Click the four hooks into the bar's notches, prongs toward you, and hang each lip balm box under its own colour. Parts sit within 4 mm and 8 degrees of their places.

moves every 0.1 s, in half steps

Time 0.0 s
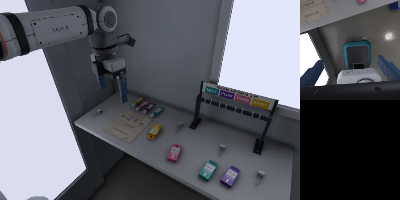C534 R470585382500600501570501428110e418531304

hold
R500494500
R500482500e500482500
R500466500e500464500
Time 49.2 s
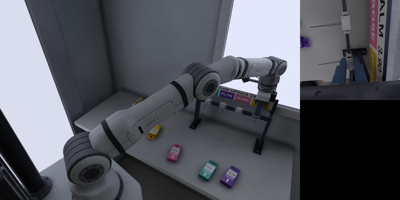C534 R622645422500600500556500583014e539576380

R500510500
R500512500
R500514500
R500520500
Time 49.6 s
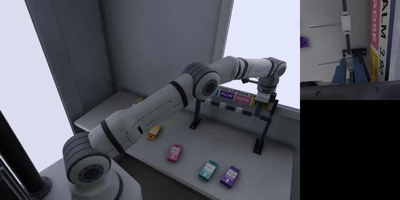C534 R622646422500600500556499583014e539576380

R500524500
R500530500
R500534500
R500538500499500501500
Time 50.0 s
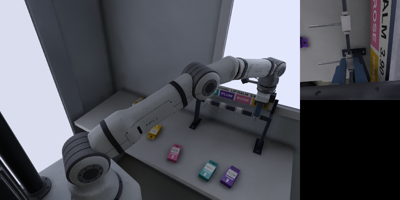C534 R622646422501600501556499583014e539576380

R501542499
R501546499
R503504500499500501500
hold
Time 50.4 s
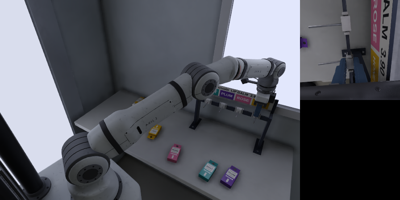C534 R622646422501600501556499583014e539576380

hold
hold
hold
hold
R500500497
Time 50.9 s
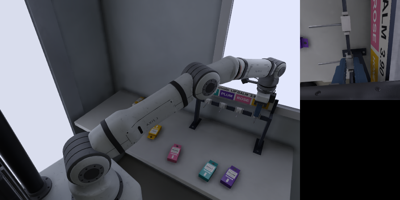C534 R622646422500600500556500583014e539575380

R500498497
R500496497
hold
hold
R499498499
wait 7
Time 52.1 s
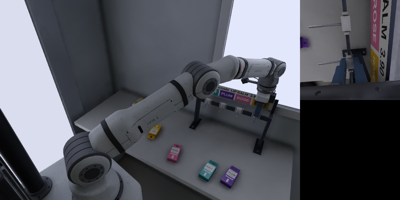C534 R622646422501600500556499583014e539574380

R499498499500500500516
hold
hold
hold
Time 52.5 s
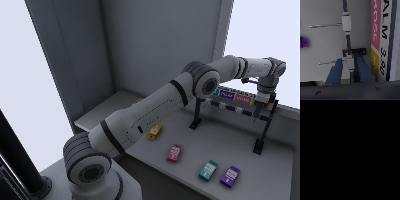C534 R622646422501600500556499583030e539574380

hold
hold
R500480500
R499462496499502501500
R484456485499512501500
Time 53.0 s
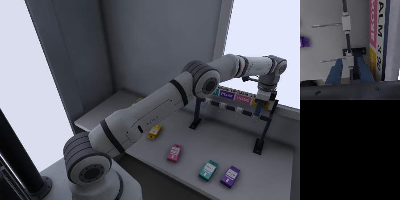C534 R622642421500600500556500583030e538574380

R466466471497522503500
R451478458499530501500
R446492452499534501500
R445502453500538500500
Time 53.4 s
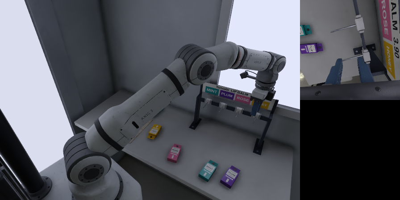C534 R613638414499600499571501570030e532557375

R446506457500538500530
R447510462500538500500
R451516463500538500500
R452522465500538500500
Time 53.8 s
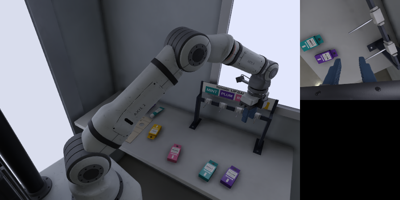C534 R603640406499600500588501548040e525545370

R454524469499538499500
R455526473499538499500
R456530475500538500500
R459534475500538500500
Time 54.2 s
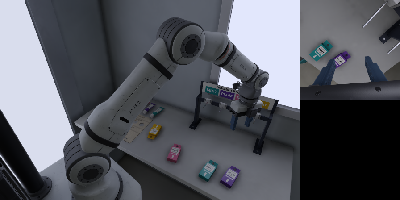C534 R593646400500600500598500522060e520539367

R457536476500538500500
R457536479500538500500
R459536478499538501500
R459536478499538501500
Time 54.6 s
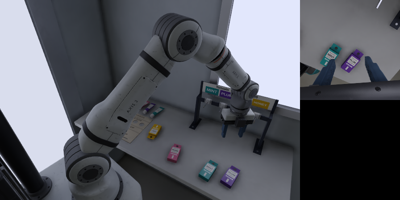C534 R585653395500600500600500494060e518537366

R459536478500538500500
R459536478500538500500
R459536478500538500500
R459536478500538500500
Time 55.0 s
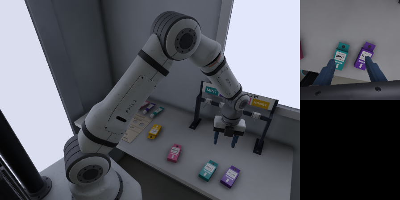C534 R576661391500600500595500467060e517535365

R459538478500538500500
R457548476500538500500
R459560478500536500500
R467572481499530501500
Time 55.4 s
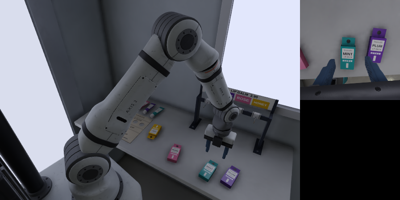C534 R568671386500600500582500443060e518536365

R477578486499522501500
R486572494500512500500
R495552497
R499526499
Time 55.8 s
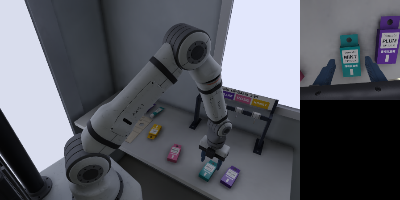C534 R565685384499600500576500435060e524544368

R500508500
hold
hold
hold
R503514500500502500500
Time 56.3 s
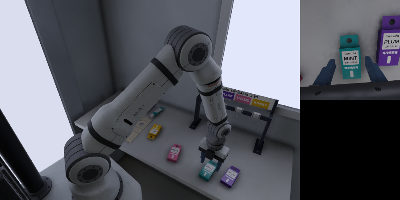C534 R565687384500600500576500435060e525545368

R504530502
R503538500500502500500
R501532499
R500518500
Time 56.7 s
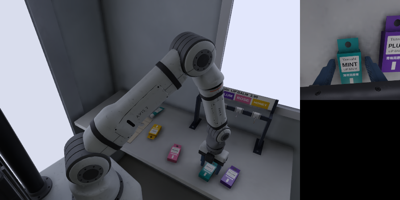C534 R565693384500600500575500434060e529550369

R500506500
hold
R500498500501500499482
hold
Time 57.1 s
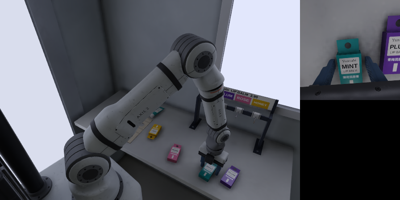C534 R565694385500600500575500434060e529550369

hold
hold
hold
hold
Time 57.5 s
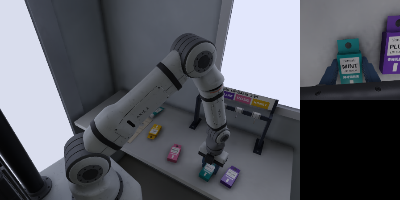C534 R565694385500600500575500434045e529550369

R500478500500500494500
R501452501502500490500
R501426504507498483500
R502418509508496476500
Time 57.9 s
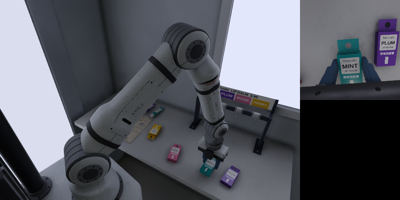C534 R566683385509600503575495434045e523543367

R503426519513494470500
R500440527515492468500
R498456531517492468500
R498466534520492469500
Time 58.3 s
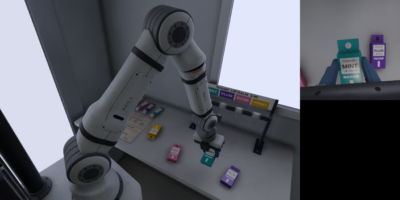C534 R566671391531594515576485437045e512532365

R498472537520492469500
R495476539522492470500
R493480541524492473500
R493484541527490473500
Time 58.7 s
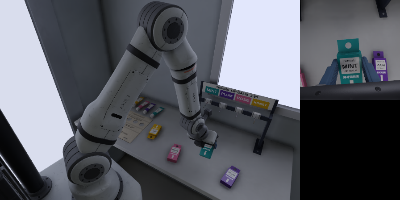C534 R565667399548582531576479439045e509530366

R492486542528490475500
R492486542528492478500
R492486542531492480500
R491486541532492482500
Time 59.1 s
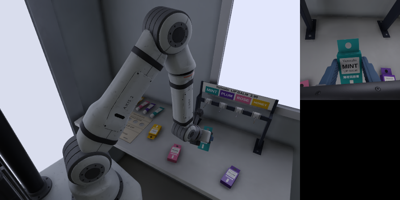C534 R563664407557565550576479439045e512533369

R491486541534492483500
R491484541534492483500
R491484541534492483500
R489484539535494485500
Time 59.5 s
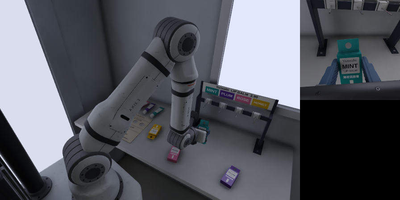C534 R561661416561545566578485439045e518540373

R489486539536494486500
R492486539538492488500
R493484541538492488500
R498484542536492486500
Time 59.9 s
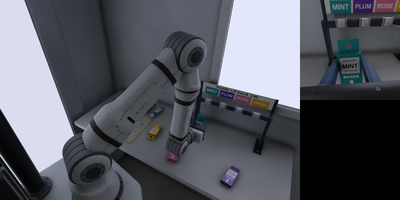C534 R559658424560521577580494440045e525551379

R502486547533492489500
R509488549530492492500
R513490547523494493500
R516494539513496494500
